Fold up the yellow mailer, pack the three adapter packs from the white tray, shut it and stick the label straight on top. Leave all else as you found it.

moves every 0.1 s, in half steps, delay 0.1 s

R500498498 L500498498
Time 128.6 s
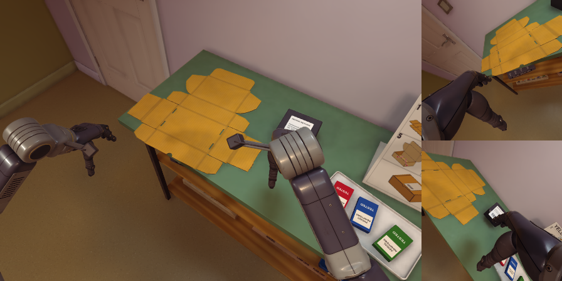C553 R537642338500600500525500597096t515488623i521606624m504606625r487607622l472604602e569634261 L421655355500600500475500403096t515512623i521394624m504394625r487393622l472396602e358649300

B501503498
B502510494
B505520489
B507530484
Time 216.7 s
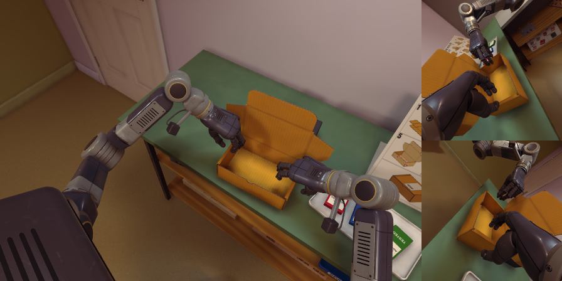C553 R554671340496595530421479558061t515510624i524586625m506587625r490541562l478540557e574662245 L507666369517598507411513543021t515471624i524435625m506435625r490460566l478461560e417662359

R579482481489500492500r500500502 L466504509
R602500478485500492500r500500502
R609520485483500490500t500499500r500499501l501499501e508452515 L500498498500500500500
R603534499485500490500r500499501e502452527
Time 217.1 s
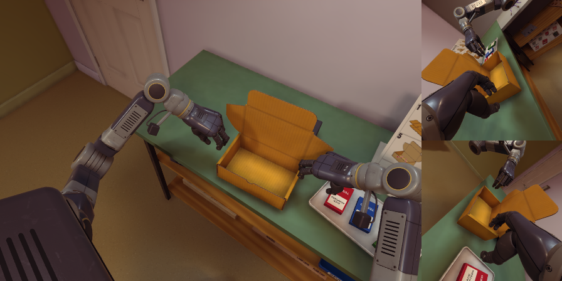C553 R574667336502598520420489559063t515508624i524586625m507586625r490541565l478540559e577651248 L499667372523597508411517543024t515473625i524434625m506434625r490460566l479461560e410667356

R580540507487500490500r500499501
R557538512489500490500
R529524508
hold
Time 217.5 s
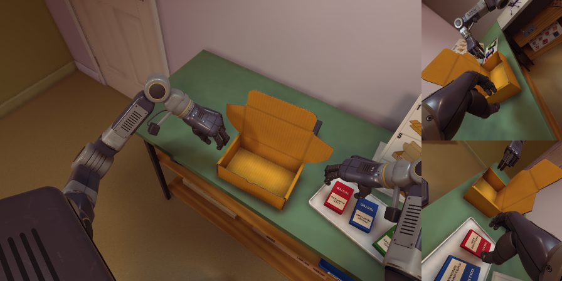C553 R589674338507599512420499560063t515508624i524586625m507586625r490540566l479539560e576645254 L499667372523597508411517543024t515473625i524434625m506434625r490460566l479461560e410667356

R498500498
hold
hold
hold
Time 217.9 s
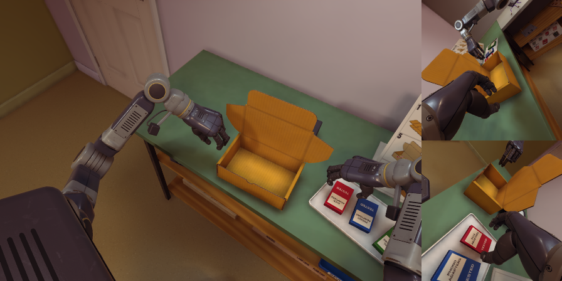C553 R591675338508599511420500560063t515508624i524586625m507586625r490540566l479539560e576645255 L499667372523597508411517543024t515473625i524434625m506434625r490460566l479461560e410667356

hold
R496498497
hold
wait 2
R498520498500498500500t500499500i500501500m500501500
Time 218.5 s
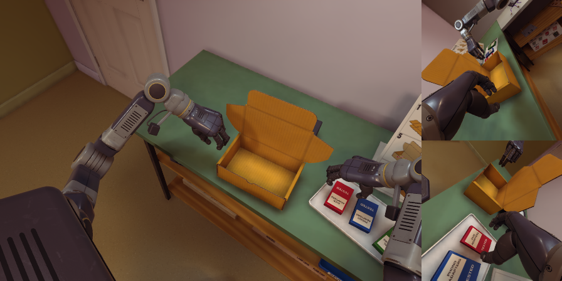C553 R590675338508599511420500560063t515508624i524586625m507586625r490540566l479539560e576645254 L499667372523597508411517543024t515473625i524434625m506434625r490460566l479461560e410667356

R498540498500496500500
R498542498
R498534498
R499530496
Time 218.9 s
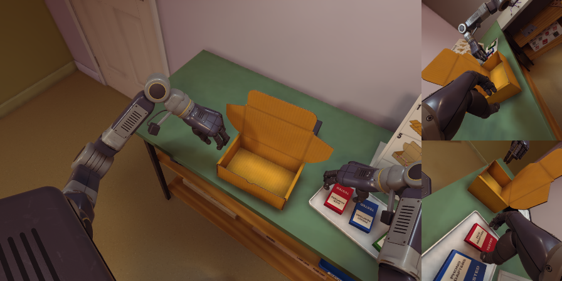C553 R590683338508599511419500558065t515507624i524586625m507587625r490540566l479539560e575648254 L499667372523597508411517543024t515473625i524434625m506434625r490460566l479461560e410667356

R499524496
R498514498
hold
hold
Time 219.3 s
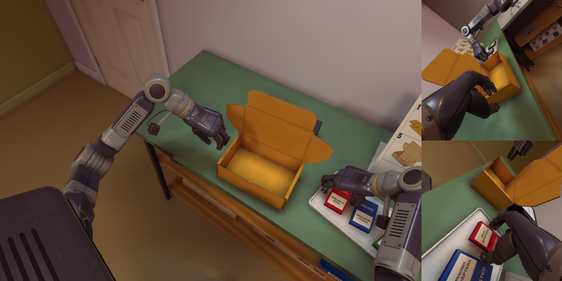C553 R590687338508599511419500558065t515507624i524586625m507587625r490540566l479539560e575652254 L499667372523597508411517543024t515473625i524434625m506434625r490460566l479461560e410667356

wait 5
Rt500510500i500491500m500492500
Rt500513500i500487500m500488500
R498498498t500512500i500488500m500488500
Rt500502500i499500500m500501500l500500499
Rt500507499i499500499m500501499r500500498l500500498
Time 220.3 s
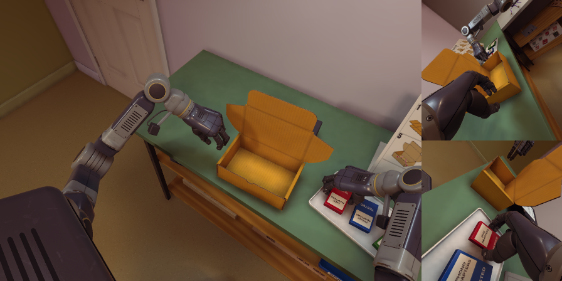C553 R590687338508599511419500558049t515514624i524578626m507578626r490540566l479539560e575651254 L499667372523597508411517543024t515473625i524434625m506434625r490460566l479461560e410667356

Rt501512499i499498500m499499499r500500497l501500497
Rt501510499i500495500m499496499
Rt501510499i500492500m500493499r500500497l501500497
Ri500491499r500500497
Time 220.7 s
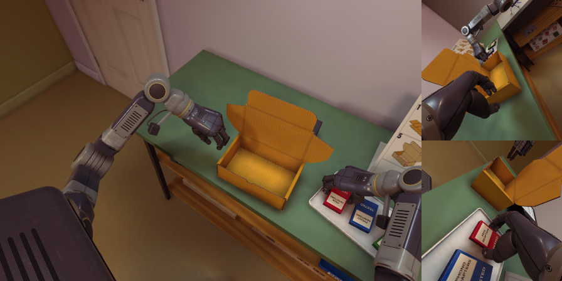C553 R590687338508599511419500558049t515516624i523580626m506580625r491540563l479539557e575651254 L499667372523597508411517543024t515473625i524434625m506434625r490460566l479461560e410667356

Rt500511499l500500497
Rr499500497
hold
Rt501512498i499494499r500501497l500501498
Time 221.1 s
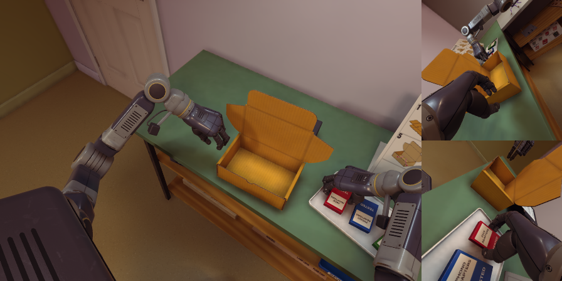C553 R590687338508599511419500558048t515515624i524578625m507578625r491540560l479539554e575651254 L499667372523597508411517543024t515473625i524434625m506434625r490460566l479461560e410667356

hold
hold
R498474498
R495446495r499501499l500501499
R472430482500498500500e512476486
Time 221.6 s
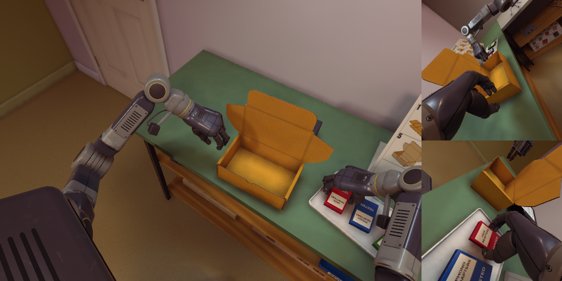C553 R590684338508599511419500558048t515515624i524578625m507578625r491541557l479540552e575649254 L499667372523597508411517543024t515473625i524434625m506434625r490460566l479461560e410667356

R446428470
R420434479500498500500r500502499l500501499
R401446498500496500500
R393458531e492492529 L498500500
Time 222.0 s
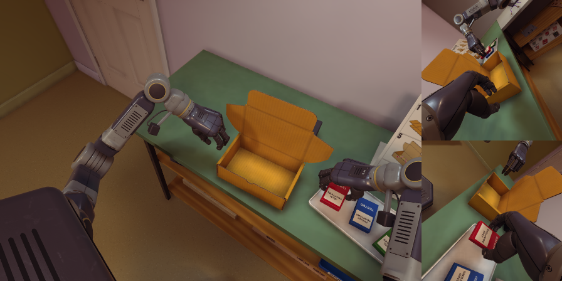C553 R580671334508599512418500557048t515515624i524578625m507578625r490542556l478541551e577648249 L499666372523597508411517543024t515473625i524434625m506434625r490460566l479461560e410667356

R391468557500496502500e484480554
R389484569500496502500e476482567
R391496569500496500500
R396506566
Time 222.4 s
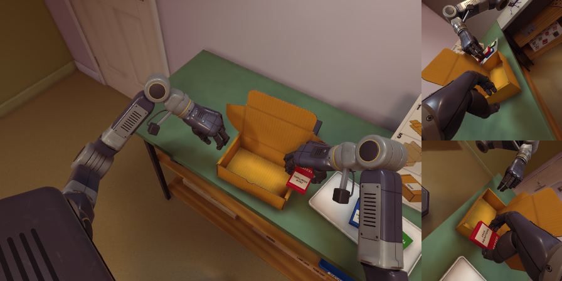C553 R553664346508599511416500555048t515515624i524578625m507578625r490543556l478542550e572645262 L499667372523597508411517543024t515473625i524434625m506434625r490460566l479461560e410667356

R404514561502498500500
R418530553e465506550
R431546545e468514538
R449560533e474526525
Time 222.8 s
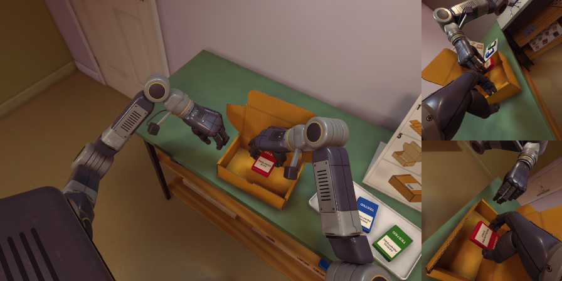C553 R535668358508599511415500553048t515515624i524578625m507578625r490543556l478542550e566646271 L499667372523597508411517543024t515473625i524434625m506434625r490460566l479461560e410667356

R465564521
R483554508
R496542499
R501536496
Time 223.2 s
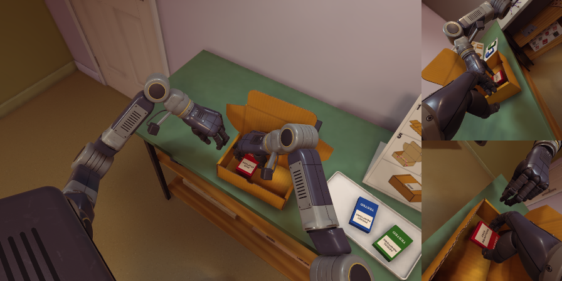C553 R527681364508599511415500553048t515515624i524578625m507578625r490543556l478542550e562652275 L499667372523597508411517543024t515473625i524434625m506434625r490460566l479461560e410667356

R501532496t502512499m499495499
R500518498
R500504498
hold
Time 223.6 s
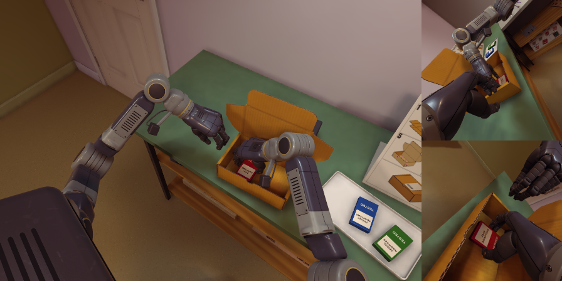C553 R527688364508599512415500553048t516515624i523578625m506578625r490543556l478542550e561656274 L499667372523597508411517543024t515473625i524434625m506434625r490460566l479461560e410667356

hold
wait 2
R503498496
hold
hold
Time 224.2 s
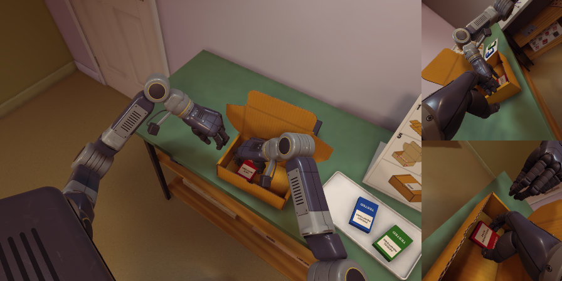C553 R527688364508599512415500553048t516515624i523579625m506578625r490543556l478542550e562656273 L499667372523597508411517543024t515473625i524434625m506434625r490460566l479461560e410667356

hold
Rt500506500i500497500m500498500
Rt499500500i500499500m500499500
Rt500499500i500502500m500502500
Rt500498500i500503500m500503500
Rt500497500i500504500m500504500
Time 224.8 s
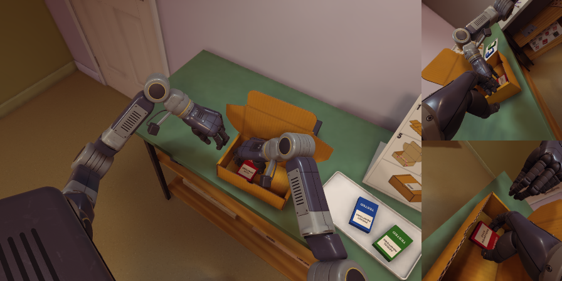C553 R527688364508599512415500553052t515513625i524580625m506580625r490543556l478542550e562656273 L499667372523597508411517543024t515473625i524434625m506434625r490460566l479461560e410667356

Rt500495500i500504500m500504500r500499502l500499501
Rt500496500i500502500r500497503l501498505
Rt500498500i500501500r500498506l500499504
Rr500499504l501498504
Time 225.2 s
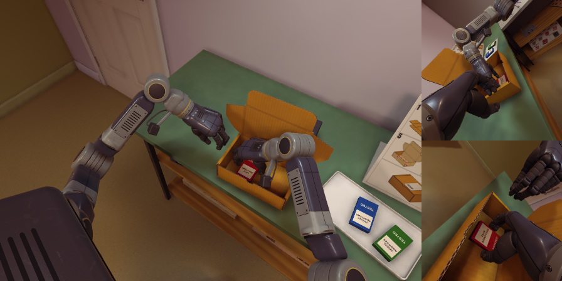C553 R527688364508599512415500553060t515509625i524584625m506584625r490540559l478540554e562656273 L499667372523597508411517543024t515473625i524434625m506434625r490460566l479461560e410667356

Rl500499504
R498486498r500500502l501499504
R498464498r500500502l500501503
R503434494r500500502l501500502e505464509
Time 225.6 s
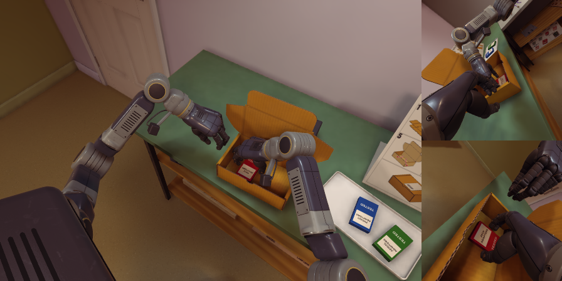C553 R527686364508599512415500553060t515509625i524584625m506584625r490540563l479539558e562655274 L499667372523597508411517543024t515473625i524434625m506434625r490460566l479461560e410667356

R507410491r500500502l500500501e509448509
R517412482r500500502e512452502
R528436472r500500502e516472488
R549462454e527490469
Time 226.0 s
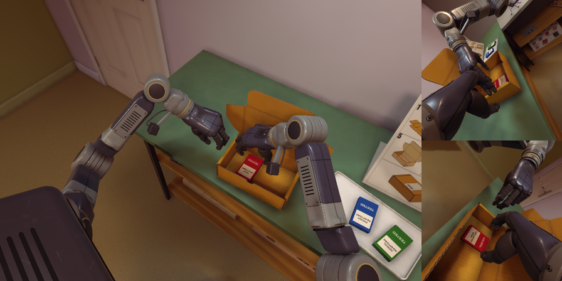C553 R531667360508599512415500553060t515509625i524584625m506584625r490540565l478539560e565645273 L499667372523597508411518543024t515473625i524434625m506434625r490460566l479461560e410667356

R576484436e538504447
R598494425e542510431
R608496420500502500500
R616498424
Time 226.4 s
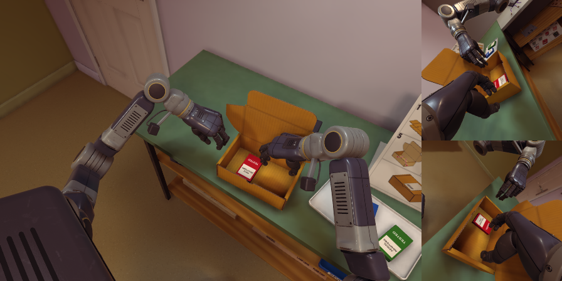C553 R551665346508599512416500554060t515509625i524584625m506584625r490540566l478539560e574647259 L499667372523597508411517543024t515473625i524434625m506434625r490460566l479461560e410667356

R620500434
R625510445e518490460
R628520452498502500500e514482470
R628530456
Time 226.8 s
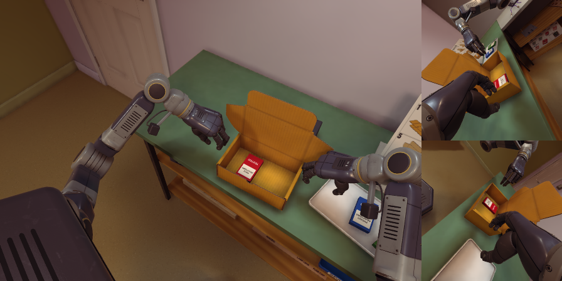C553 R575666334507599512416500554060t515509625i524584625m506584625r490540566l478539560e577647251 L499667372523597508411517543024t515473625i524434625m506434625r490460566l479461560e410667356

R623536457
R606536463
R583526471
R551514483
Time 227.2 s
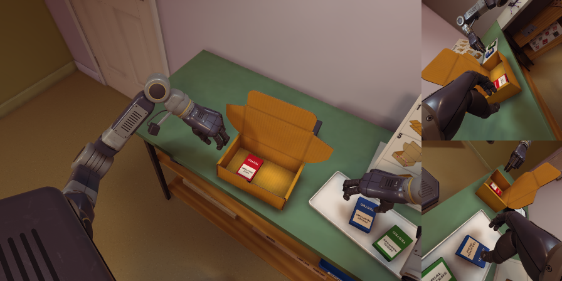C553 R602675325507599512416499555060t515509625i524584625m506584625r490540566l478539560e578643250 L499667372523597508411517543024t515473625i524434625m506434625r490460566l479461560e410667356

R519504493
hold
R498498498
hold
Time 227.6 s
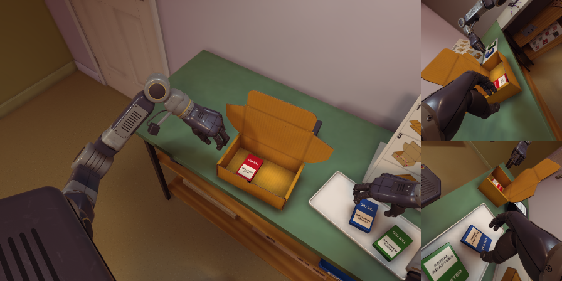C553 R605675325508599512416500555060t515509625i524584625m506584625r490540566l478539560e578642251 L499667372523597508411517543024t515473625i524434625m506434625r490460566l479461560e410667356

hold
hold
R496498499
R494498501
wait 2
